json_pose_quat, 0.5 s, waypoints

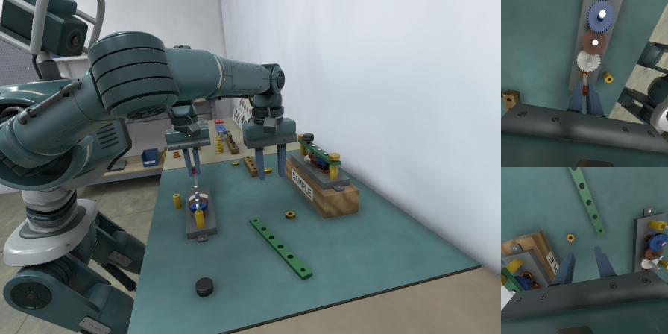R 499 -204 127, 0 0 -100, -100 0 0, 37. L 320 -48 102, 0 0 -100, -100 0 0, 9. Base. Camera 342 -775 384, 17 91 -37, 97 -22 -8
{"right": {"position": [0.499, -0.204, 0.127], "rotation": [0.002, 0.705, -0.709, 0.000], "gripper": 0.037}, "left": {"position": [0.320, -0.048, 0.102], "rotation": [0.000, -0.706, 0.708, -0.001], "gripper": 0.009}, "base": [0.000, 0.000, 0.000]}

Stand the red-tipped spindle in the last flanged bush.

{"right": {"position": [0.498, -0.204, 0.127], "rotation": [0.002, 0.708, -0.706, -0.001]}, "left": {"position": [0.320, -0.047, 0.094], "rotation": [0.000, -0.708, 0.707, 0.000], "gripper": 0.000}}
